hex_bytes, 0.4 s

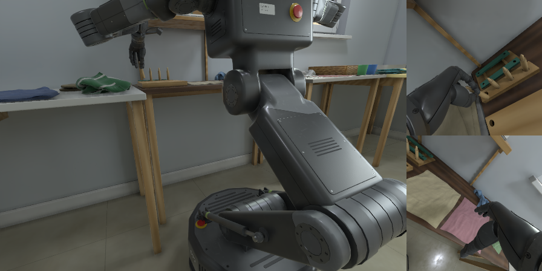R 246 -135 1113, 0 100 0, -42 0 91, 96, tips 15 -12 123, 21 106 124, 4 106 125, -13 107 122, -28 104 102. L -333 -34 1105, -8 99 9, 40 11 -91, 0, tips 11 -41 123, 21 -44 121, 11 -63 128, -12 -49 122, -28 -51 109. Base. Camera 848, -1 32 95, 100 3 0

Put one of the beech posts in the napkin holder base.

8048007FF8008008000008008008008008008008008008008008008008008008007C2AB07AE800800800FFF8267C37CC7F48227EB80480E7ED800800800800800800800800800
